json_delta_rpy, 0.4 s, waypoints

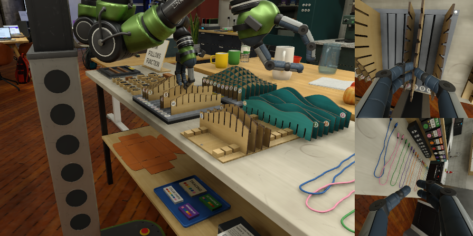R 336 -489 286, 57 -58 -59, 41 -42 81, 12, tips 0 -15 145, 12 14 147, -12 14 147. L 322 48 110, 3 20 -98, 14 -97 -19, 0, tips 0 7 143, 12 -7 146, -12 -7 146. Base. Camera -100 -905 381, 35 86 -36, 92 -38 -1

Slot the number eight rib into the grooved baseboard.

{"right": {"position": {"x": -0.1, "y": -0.1, "z": -0.1}, "grip": 0.10, "thumb": {"thumb_x": 0.0, "thumb_y": -0.3, "thumb_z": 0.1}, "index": {"index_x": 0.0, "index_y": 0.8, "index_z": 0.5}, "middle": {"middle_x": 0.0, "middle_y": 0.8, "middle_z": 0.5}}, "left": {"position": {"x": 2.8, "y": 0.5, "z": -7.7}, "rotation": {"roll": 0.0, "pitch": 1.6, "yaw": 0.0}, "thumb": {"thumb_x": 0.0, "thumb_y": -22.8, "thumb_z": -12.9}, "index": {"index_x": 0.0, "index_y": 20.4, "index_z": -10.4}, "middle": {"middle_x": 0.0, "middle_y": 21.1, "middle_z": -11.7}}, "base": {"forward": -0.1, "left": -0.1, "turn_left": 0.0}}
